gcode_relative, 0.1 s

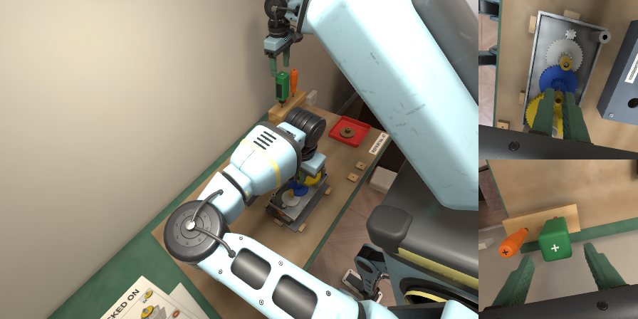R 658 -300 262, 0 0 -100, 0 100 0, 64. L 380 5 148, 0 0 -100, 100 -1 0, 12. Base. Camera 210 320 706, 51 -37 -78, -74 -65 -17

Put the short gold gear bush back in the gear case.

T2 G91 G1 X-0.2 Y0.0 Z-2.3 A0.0 B0.0 C0.0 S0.0
